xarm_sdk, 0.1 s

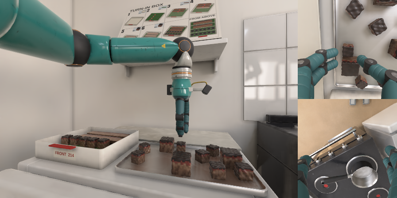R 389 -204 1169, 0 0 -100, 0 100 0, 126, tips 0 -75 146, 12 74 147, -12 74 147. L 532 309 918, 0 0 -100, -88 -48 0, 33, tips 0 26 145, 12 -24 146, -12 -24 146. Base. Head 46 0. Camera 162 65 1007, 70 72 0, 72 -70 0
right.set_servo_cartesian([389.2, -204.3, 1168.6, 179.8, 0.2, 179.8])
right.set_gripper_position(850)
right.move_thumb(0.0, -74.9, 145.6)
right.move_index(11.5, 73.6, 146.7)
right.move_middle(-11.5, 73.6, 146.7)
left.set_servo_cartesian([532.2, 309.4, 918.0, -180.0, -0.1, -61.2])
left.set_gripper_position(219)
left.move_thumb(0.0, 25.5, 145.1)
left.move_index(11.5, -24.0, 146.2)
left.move_middle(-11.5, -24.2, 146.1)
base.move(0.0, 0.0, 0.0)
head.move(45.9, 0.0)

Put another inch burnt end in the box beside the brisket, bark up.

right.set_servo_cartesian([389.3, -204.3, 1168.6, 179.8, 0.2, 179.8])
left.set_servo_cartesian([530.8, 310.0, 913.3, -179.9, -0.2, -61.0])
left.set_gripper_position(218)
left.move_thumb(0.0, 25.6, 145.1)
left.move_index(11.5, -24.1, 146.2)
left.move_middle(-11.5, -24.3, 146.1)
head.move(45.9, 0.1)
